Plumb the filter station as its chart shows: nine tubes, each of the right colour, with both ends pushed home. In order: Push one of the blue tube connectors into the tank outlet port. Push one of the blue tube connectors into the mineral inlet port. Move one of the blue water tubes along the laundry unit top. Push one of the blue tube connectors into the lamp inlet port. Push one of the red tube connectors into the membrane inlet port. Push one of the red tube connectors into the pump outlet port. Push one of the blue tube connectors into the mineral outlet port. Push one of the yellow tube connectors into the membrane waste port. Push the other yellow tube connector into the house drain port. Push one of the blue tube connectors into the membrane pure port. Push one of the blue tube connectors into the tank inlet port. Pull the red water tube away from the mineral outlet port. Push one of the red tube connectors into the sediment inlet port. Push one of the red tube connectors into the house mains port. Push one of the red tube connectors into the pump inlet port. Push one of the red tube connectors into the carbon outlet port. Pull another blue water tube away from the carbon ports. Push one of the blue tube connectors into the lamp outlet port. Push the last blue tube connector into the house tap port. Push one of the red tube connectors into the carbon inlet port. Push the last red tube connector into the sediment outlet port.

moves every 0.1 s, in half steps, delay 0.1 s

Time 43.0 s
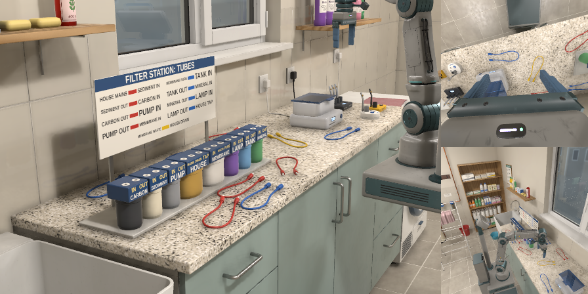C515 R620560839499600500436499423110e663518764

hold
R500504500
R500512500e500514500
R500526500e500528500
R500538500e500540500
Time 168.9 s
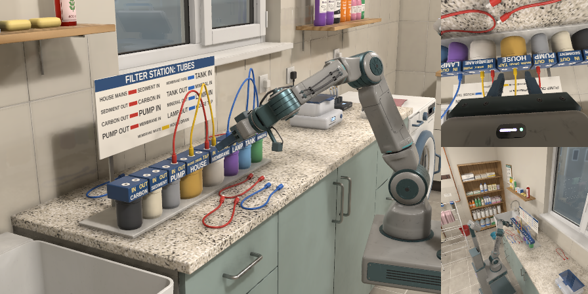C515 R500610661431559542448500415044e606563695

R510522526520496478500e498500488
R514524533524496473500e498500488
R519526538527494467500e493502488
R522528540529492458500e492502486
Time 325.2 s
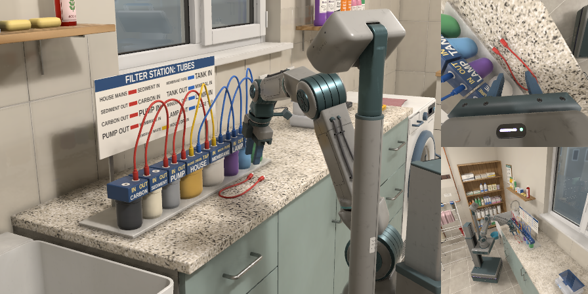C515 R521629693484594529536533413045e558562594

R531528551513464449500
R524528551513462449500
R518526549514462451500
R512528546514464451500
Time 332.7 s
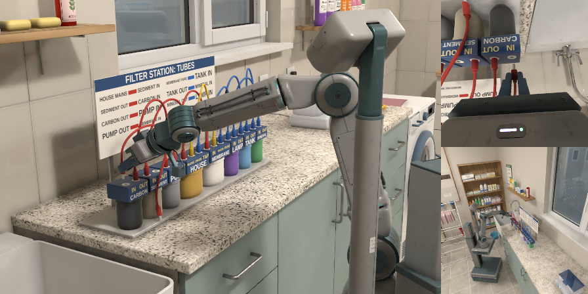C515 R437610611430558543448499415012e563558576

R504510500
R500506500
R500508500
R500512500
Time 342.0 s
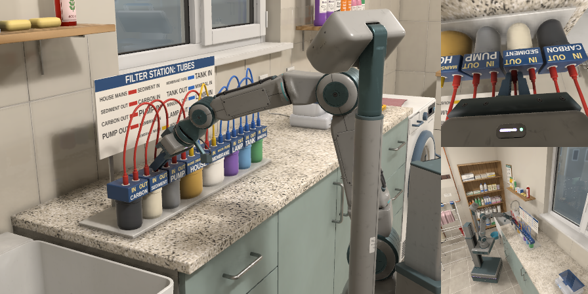C515 R454617638439570536448498415026e566557579

hold
hold
R501500502
hold
hold
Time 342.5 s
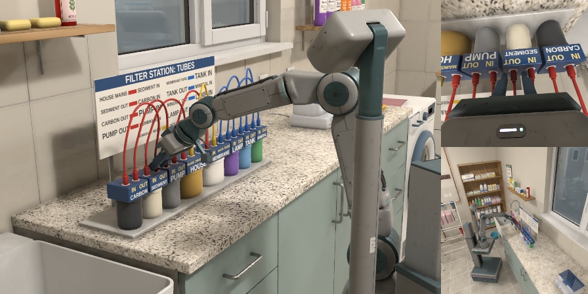C515 R454617638438570535448498414030e567557579

hold
R532494484
R566486470
R592472464499502498500
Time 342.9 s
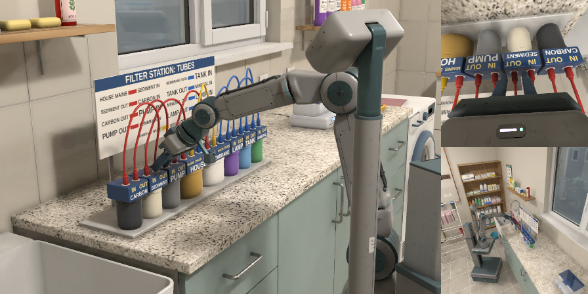C515 R458617636439570536448498414030e569557578

R599470472499502494500
R603466479498500492500
R607460486498500492540
R605458492498500492540e595506477
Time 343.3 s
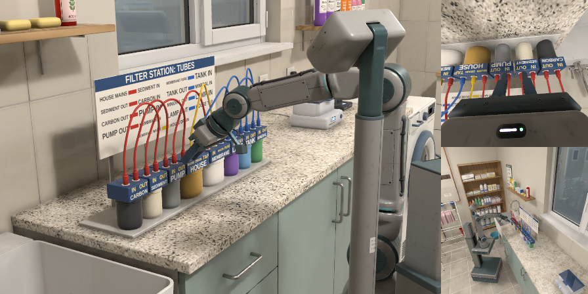C515 R479610630441573535448499415035e588555571

R602460494498500492540
R589466496496500493539
R572472498497500495500
R541484500
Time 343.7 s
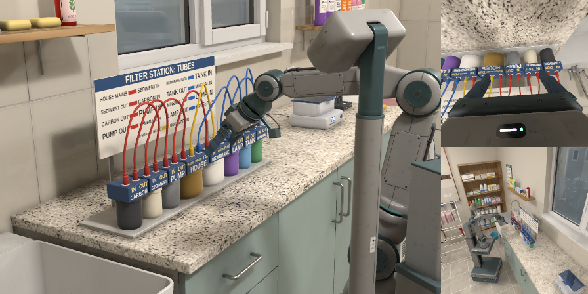C515 R499602629444576534448500415109e607557566

hold
hold
R498500501499500498500
hold
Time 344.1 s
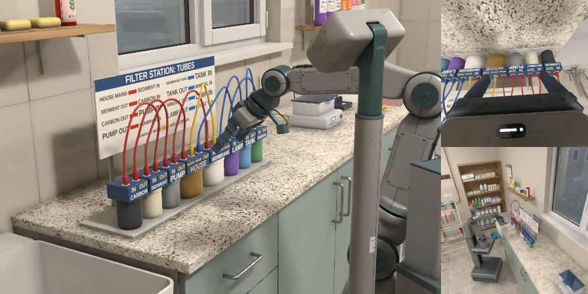C515 R502601629445576534448500415109e611558565

R500500500
hold
hold
hold
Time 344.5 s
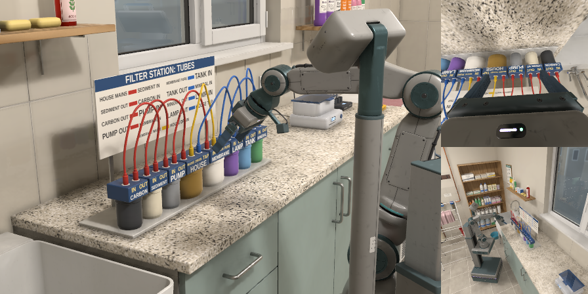C515 R502601629445577533448500415109e610558565

hold
hold
hold
hold
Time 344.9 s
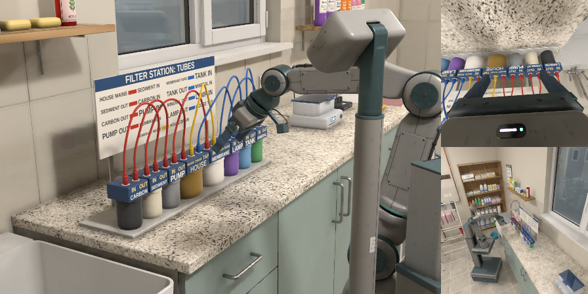C515 R502601629445577533448500415109e610558565

done
